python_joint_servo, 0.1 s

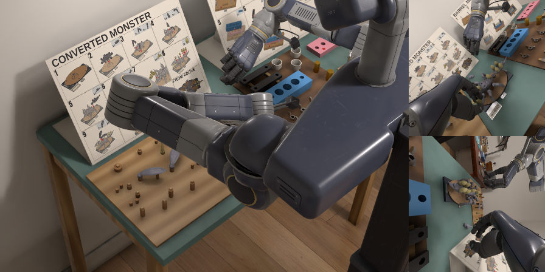R joints 39 61 -70 43 112 -85 -146, 581 -193 97, 44 44 -78, -61 79 10, 12, tips 15 33 124, 24 61 125, 6 60 125, -10 40 66, -21 40 59. L joints 7 87 -117 111 36 -69 103, 380 -48 115, 0 0 -100, -94 34 0, 7, tips 15 -36 124, 24 -57 126, 6 -58 125, -10 -41 63, -21 -39 57. Torso joints 648. Base. Camera -402 787 1345, 50 -46 -73, -66 -75 1
right.servo_j([0.686, 1.059, -1.225, 0.747, 1.958, -1.479, -2.547])
right.gripper.move(0.012)
right.move_thumb(0.015, 0.033, 0.124)
right.move_index(0.024, 0.061, 0.125)
right.move_middle(0.006, 0.060, 0.125)
right.move_ring(-0.010, 0.040, 0.066)
right.move_little(-0.021, 0.040, 0.059)
left.servo_j([0.127, 1.513, -2.042, 1.931, 0.636, -1.209, 1.794])
left.gripper.move(0.007)
left.move_thumb(0.015, -0.036, 0.124)
left.move_index(0.024, -0.057, 0.126)
left.move_middle(0.006, -0.058, 0.125)
left.move_ring(-0.010, -0.041, 0.063)
left.move_little(-0.021, -0.039, 0.057)
torso.move(0.648)
base.move(0.000, 0.000, 0.000)

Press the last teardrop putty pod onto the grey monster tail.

right.servo_j([0.687, 1.058, -1.226, 0.749, 1.958, -1.479, -2.547])
right.move_little(-0.021, 0.040, 0.060)
left.servo_j([-0.050, 1.490, -1.970, 1.701, 0.724, -1.191, 1.720])
left.gripper.move(0.000)
left.move_thumb(0.015, -0.039, 0.124)
left.move_index(0.024, -0.055, 0.126)
left.move_middle(0.006, -0.057, 0.125)
left.move_little(-0.021, -0.039, 0.056)
